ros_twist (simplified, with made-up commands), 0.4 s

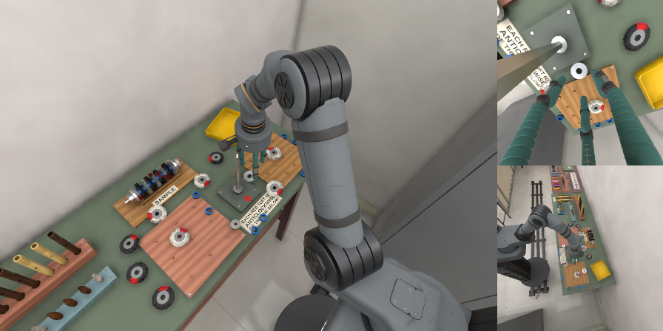R 552 -164 57, 2 -8 -100, 95 31 -1, 61. Base. Camera 252 240 726, 37 -47 -80, -77 -64 2

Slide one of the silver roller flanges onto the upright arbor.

twist: {linear: {x: 0.001, y: -0.003, z: -0.038}, angular: {x: 0.00, y: 0.01, z: -0.03}}
gripper: {position: 0.061}
cmd_vel: {linear: {x: 0.000, y: 0.000}, angular: {z: 0.000}}
